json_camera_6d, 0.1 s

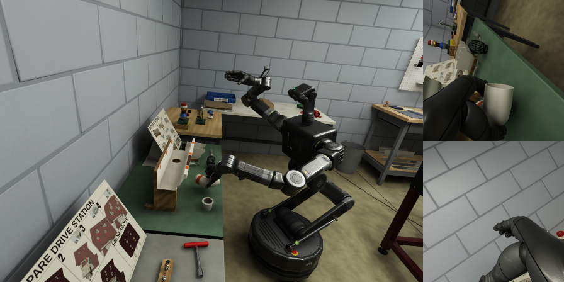R 131 -380 1404, -79 32 -52, -58 -65 48, 96, tips 15 -12 123, 21 106 124, 4 106 125, -13 107 122, -28 104 102. L -17 223 1242, -58 75 32, -5 36 -93, 50, tips 14 -14 124, 23 -76 125, 6 -81 125, -10 -43 56, -22 -42 50. Base. Camera 772, 9 -91 -40
{"right": {"position": [0.131, -0.380, 1.404], "rotation": [0.185, -0.687, -0.703, -0.582, -0.653, 0.485], "gripper": 0.096, "thumb": [0.015, -0.012, 0.123], "index": [0.021, 0.106, 0.124], "middle": [0.004, 0.106, 0.125], "ring": [-0.013, 0.107, 0.122], "little": [-0.028, 0.104, 0.102]}, "left": {"position": [-0.017, 0.223, 1.242], "rotation": [0.815, 0.553, 0.171, -0.049, 0.361, -0.931], "gripper": 0.050, "thumb": [0.014, -0.014, 0.124], "index": [0.023, -0.076, 0.125], "middle": [0.006, -0.081, 0.125], "ring": [-0.010, -0.043, 0.056], "little": [-0.022, -0.042, 0.050]}, "base": [0.000, 0.000, 0.000]}

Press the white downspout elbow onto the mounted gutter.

{"right": {"position": [0.131, -0.380, 1.404], "rotation": [0.186, -0.686, -0.703, -0.581, -0.654, 0.484], "gripper": 0.096, "thumb": [0.015, -0.012, 0.123], "index": [0.021, 0.106, 0.124], "middle": [0.004, 0.106, 0.125], "ring": [-0.013, 0.107, 0.122], "little": [-0.028, 0.104, 0.102]}, "left": {"position": [-0.020, 0.233, 1.241], "rotation": [0.767, 0.634, 0.097, -0.198, 0.377, -0.905], "gripper": 0.034, "thumb": [0.014, -0.031, 0.121], "index": [0.023, -0.073, 0.124], "middle": [0.006, -0.070, 0.123], "ring": [-0.011, -0.043, 0.056], "little": [-0.021, -0.041, 0.051]}, "base": [0.000, 0.000, 0.000]}
